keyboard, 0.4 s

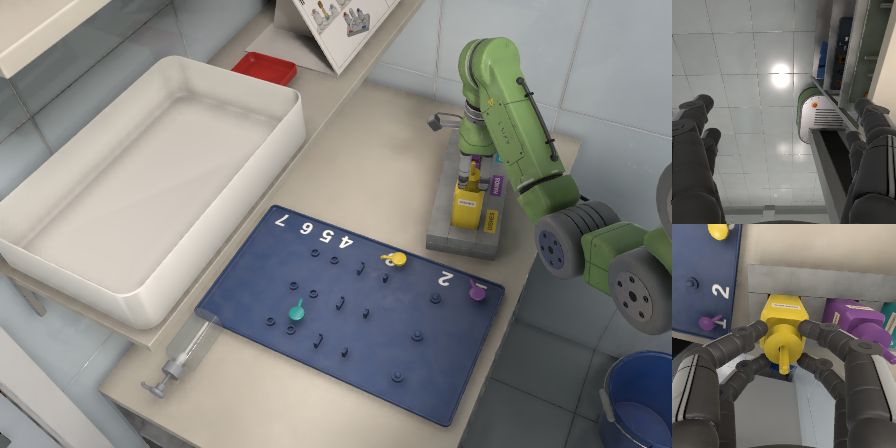R 201 859 817, 0 100 0, 18 0 98, 27, tips 19 -22 146, 18 21 146, -18 21 146, -18 -21 146. L -259 830 109, 0 100 0, 51 0 86, 126, tips 18 74 147, 18 -74 147, -18 -74 147, -18 74 147. Base. Camera 1873, -5 77 64, 100 7 0

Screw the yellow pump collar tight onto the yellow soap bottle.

R> a1 q16 z3 thumb -1 0 0
